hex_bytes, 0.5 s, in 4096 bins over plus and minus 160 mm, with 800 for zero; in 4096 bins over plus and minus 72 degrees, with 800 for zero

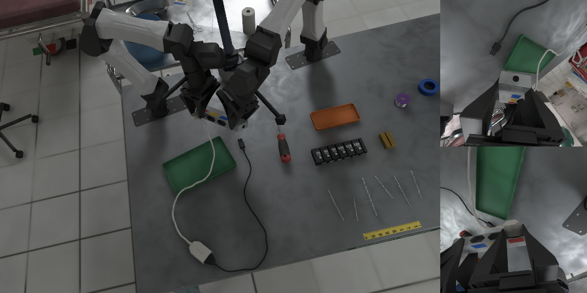R -174 892 619, 12 96 -24, -79 24 57, 34. L -46 891 573, -52 84 -13, -60 -47 -64, 49. Camera 1015, -10 87 49, 99 11 0

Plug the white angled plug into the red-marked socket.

7CA7F883481181C80BAE38008008007FF7FE803797
